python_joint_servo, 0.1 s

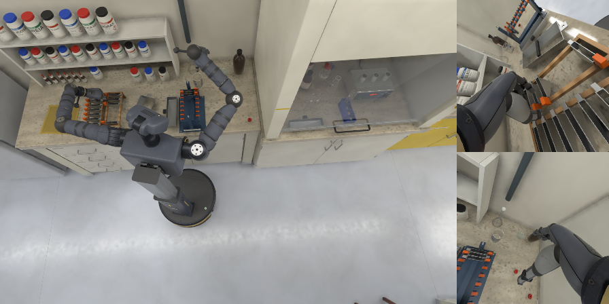R joints 107 28 -69 85 -109 98 -128, 599 -118 478, 0 0 -100, 100 0 0, 96, tips 15 -12 123, 21 106 124, 4 106 125, -13 107 122, -28 104 102. L joints 25 88 -40 69 135 -71 -113, 426 585 139, 23 6 -97, -26 97 0, 27, tips 15 -18 125, 15 -76 126, 6 -44 74, -10 -40 66, -22 -39 59. Torso joints 837. Base. Camera -382 -475 1690, 35 7 -93, 18 -98 -1
right.servo_j([1.860, 0.493, -1.213, 1.484, -1.901, 1.718, -2.232])
right.gripper.move(0.096)
right.move_thumb(0.015, -0.012, 0.123)
right.move_index(0.021, 0.106, 0.124)
right.move_middle(0.004, 0.106, 0.125)
right.move_ring(-0.013, 0.107, 0.122)
right.move_little(-0.028, 0.104, 0.102)
left.servo_j([0.436, 1.535, -0.706, 1.202, 2.352, -1.238, -1.968])
left.gripper.move(0.027)
left.move_thumb(0.015, -0.018, 0.125)
left.move_index(0.015, -0.076, 0.126)
left.move_middle(0.006, -0.044, 0.074)
left.move_ring(-0.010, -0.040, 0.066)
left.move_little(-0.022, -0.039, 0.059)
torso.move(0.837)
base.move(0.000, 0.000, 0.000)

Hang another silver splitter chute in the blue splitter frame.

right.servo_j([1.860, 0.493, -1.213, 1.483, -1.901, 1.718, -2.232])
left.servo_j([0.429, 1.525, -0.710, 1.197, 2.352, -1.228, -1.978])
left.gripper.move(0.018)
left.move_thumb(0.015, -0.024, 0.125)
left.move_index(0.015, -0.069, 0.126)
left.move_middle(0.007, -0.043, 0.074)
left.move_little(-0.021, -0.039, 0.058)
